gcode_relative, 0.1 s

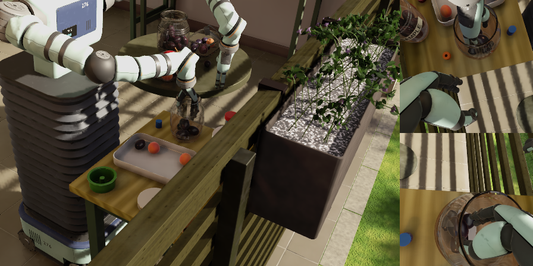R 461 80 111, -40 -32 -86, 59 62 -51, 42, tips 15 44 100, 18 99 100, 3 100 104. L 521 244 219, -42 60 -68, -36 58 73, 50, tips 13 -38 102, 19 -101 98, 3 -99 104. Base. Camera 1127 -1040 939, -37 73 -58, 86 50 8

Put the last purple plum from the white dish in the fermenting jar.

T1 G91 G1 X-0.8 Y-0.7 Z13.4 A-1.3 B1.7 C-0.2 S43.7
T2 G91 G1 X0.0 Y0.0 Z0.0 A0.0 B0.0 C0.0 S50.1
